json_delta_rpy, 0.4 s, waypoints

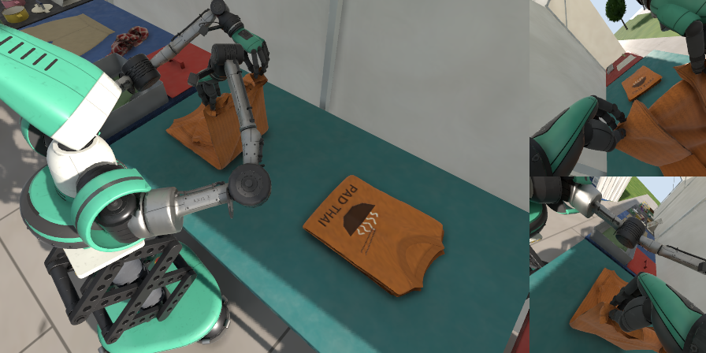R 442 -21 289, 1 1 -100, -11 99 1, 1, tips 14 34 124, 21 50 126, 3 50 126, -13 49 122, -28 49 109. L 652 9 286, 4 -26 -97, -13 96 -26, 1, tips 18 -42 123, 29 -58 125, 4 -58 126, -12 -54 122, -27 -54 109. Base. Camera 70 -750 902, 39 50 -77, 75 -65 -5

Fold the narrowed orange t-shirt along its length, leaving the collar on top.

{"right": {"position": {"x": 1.0, "y": -6.3, "z": 0.1}, "rotation": {"roll": -0.1, "pitch": 0.0, "yaw": 0.0}, "grip": 0.00, "thumb": {"thumb_x": 6.9, "thumb_y": 44.4, "thumb_z": -25.1}, "index": {"index_x": -3.5, "index_y": -26.1, "index_z": -14.1}, "middle": {"middle_x": 2.7, "middle_y": -14.1, "middle_z": -8.2}, "ring": {"ring_x": 0.5, "ring_y": -2.1, "ring_z": -1.0}, "little": {"little_x": 0.1, "little_y": 0.0, "little_z": 0.0}}, "left": {"position": {"x": 1.6, "y": -7.1, "z": 0.7}, "rotation": {"roll": 0.0, "pitch": 0.0, "yaw": -0.5}, "grip": 0.00, "thumb": {"thumb_x": 3.1, "thumb_y": -36.8, "thumb_z": -23.4}, "index": {"index_x": -8.7, "index_y": 18.6, "index_z": -8.9}, "middle": {"middle_x": 0.8, "middle_y": 15.3, "middle_z": -7.3}, "ring": {"ring_x": 0.4, "ring_y": 0.8, "ring_z": -0.3}, "little": {"little_x": 0.2, "little_y": -0.6, "little_z": 0.0}}, "base": {"forward": -1.1, "left": 5.2, "turn_left": 0.1}}
